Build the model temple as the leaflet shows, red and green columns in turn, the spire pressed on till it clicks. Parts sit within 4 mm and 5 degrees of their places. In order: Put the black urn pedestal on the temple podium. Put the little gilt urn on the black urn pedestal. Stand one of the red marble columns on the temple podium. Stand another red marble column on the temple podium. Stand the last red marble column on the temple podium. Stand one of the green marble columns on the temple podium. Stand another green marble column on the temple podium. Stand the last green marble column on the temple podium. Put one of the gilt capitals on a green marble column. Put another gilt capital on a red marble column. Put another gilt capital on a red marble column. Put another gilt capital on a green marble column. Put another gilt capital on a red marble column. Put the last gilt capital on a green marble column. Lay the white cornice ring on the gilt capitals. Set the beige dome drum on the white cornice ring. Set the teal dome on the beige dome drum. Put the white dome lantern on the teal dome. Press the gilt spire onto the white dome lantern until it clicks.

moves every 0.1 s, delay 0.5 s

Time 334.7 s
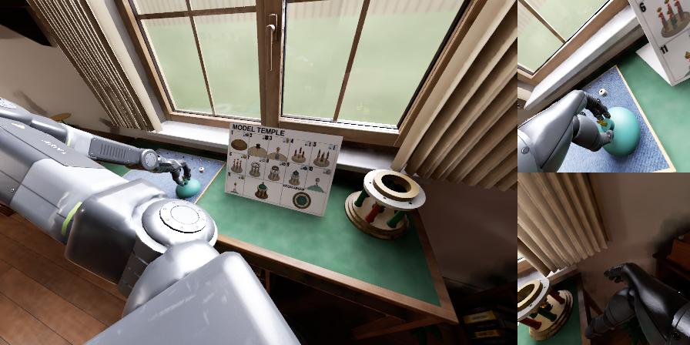C542 R650595279453560565583504556096t515488623i521606624m504606625r487607622l472604602e611574167 L413627380500600500478500402021t515473624i524437625m506437625r490459566l478461560e398522304 E554541

L501486499t501487496i499506498r500500497l500500498
L501485499t501486496r500500497l501499498
L501487500t501484495i499507498m499508496l500499498
L502492500t501482495i498508498m499509496r500499497l500499498
Ll500500498
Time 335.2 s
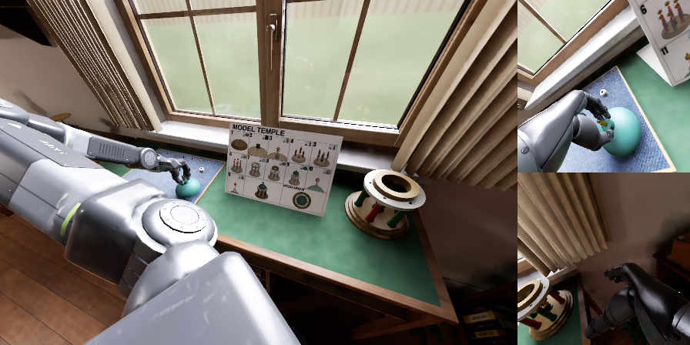C542 R650595279453560565583504556096t515488623i521606624m504606625r487607622l472604602e611574167 L413626380500600500478500402018t515471624i524438625m506439626r490460562l479460556e398521304 E554541

Li498508497l500499498
Lr499499499
hold
hold
Lr500499499e496504496
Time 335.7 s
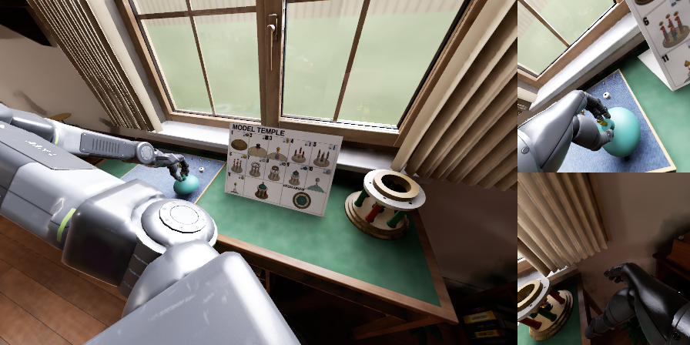C542 R650595279453560565583504556096t515488623i521606624m504606625r487607622l472604602e611574167 L413621380500600500478500402017t516471624i524438625m506439625r491459558l479459553e397520300 E554541

Le493509493
Le491512490
L502495499e493510490
L507485499
L516474498500501500500
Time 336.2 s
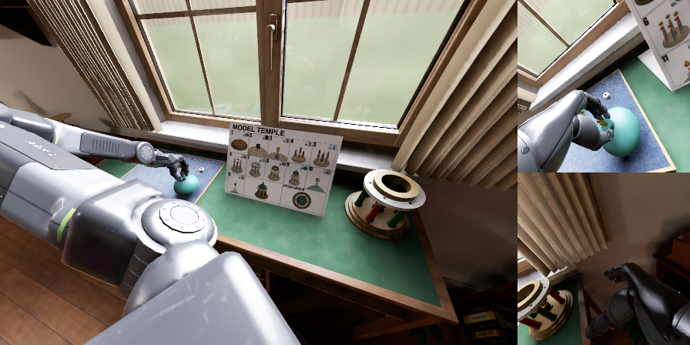C542 R650595279453560565583504556096t515488623i521606624m504606625r487607622l472604602e611574167 L413621380500600500478500402017t516471624i523438625m505440625r490458557l478458551e397520300 E554541

L529465497500506500500
L541464496500511500500
L547465496500516500500t500483494e495506490
L549469495500519500500e494512495
L551472493500521499500e495512500
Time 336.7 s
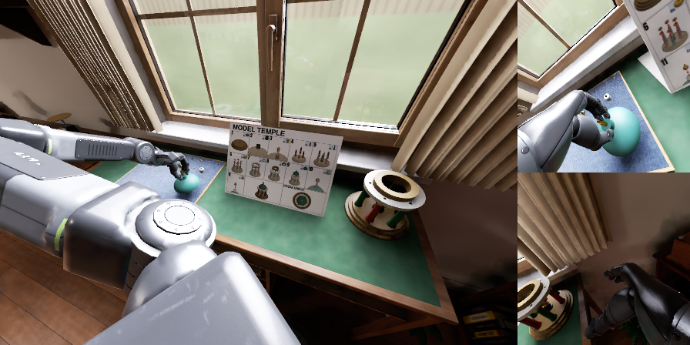C542 R650595279453560565583504556096t515488623i521606624m504606625r487607622l472604602e611574167 L415618379500600500478500402017t516471624i523438625m505439625r490457556l478458551e395523296 E554541

L553476490500521499500
L554479489500521499500
L555481487500521500500
L554484485500520500500
L555486483500520499500
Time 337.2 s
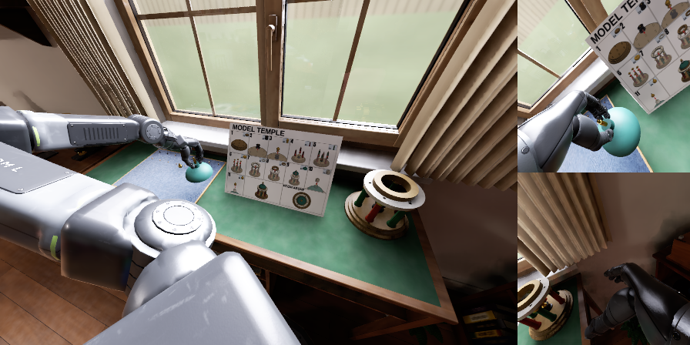C542 R650595279453560565583504556096t515488623i521606624m504606625r487607622l472604602e611574167 L436601377499600500455500411017t515471624i523438625m505439625r490457556l478458551e394521292 E554541

L554488483499520499500
L555489482499521499500
L555490481500521500500
L554491480500520500500
L554491480500519499500
